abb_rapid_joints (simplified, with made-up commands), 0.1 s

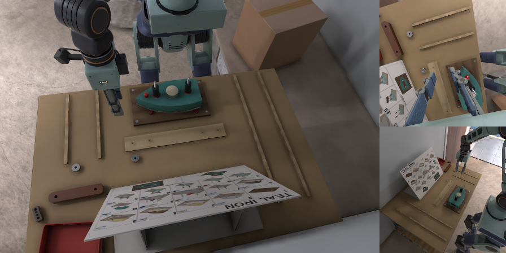R joints 18 22 -17 110 9 50 51, 410 -236 176, -1 1 -100, -100 0 1, 42. Torso joints 383. Base. Camera 795 -154 747, -43 16 -89, 20 98 7
MoveAbsJ [17.8,22.3,-17.0,109.6,8.5,49.9,51.1], v10, fine, tool0;
g_MoveTo 41.7;
Set_torso [382.7];
Set_base [0.0,0.0,0.0];

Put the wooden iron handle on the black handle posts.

MoveAbsJ [21.1,30.1,-16.4,100.2,10.6,51.2,48.1], v400, fine, tool0;
